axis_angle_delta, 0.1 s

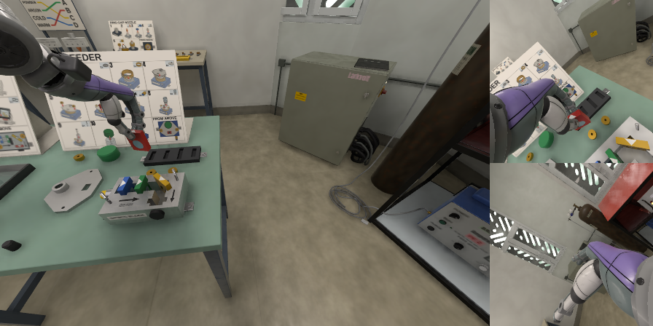R 454 -298 496, 96 28 5, 28 -95 -11, 96, tips 15 -12 123, 21 106 124, 4 106 125, -13 107 122. L 559 207 153, 0 1 -100, -97 23 0, 7, tips 15 -34 124, 24 -56 125, 6 -57 125, -10 -42 56. Base. Head -7 43. Camera 194 -10 367, 72 -9 -69, -12 -99 0

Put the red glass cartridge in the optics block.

right position: 0.0 0.0 0.0; rotation: -0.02 0.04 -1.00 0.1
left position: -1.7 -0.6 -0.1; rotation: -0.02 0.00 -1.00 24.0; gripper: 0.0; thumb: 0.1 -1.3 -0.4; index: -0.1 0.8 -0.3; middle: -0.1 0.6 -0.3; ring: 0.0 0.0 0.0
base: 0.0 0.0 0.0
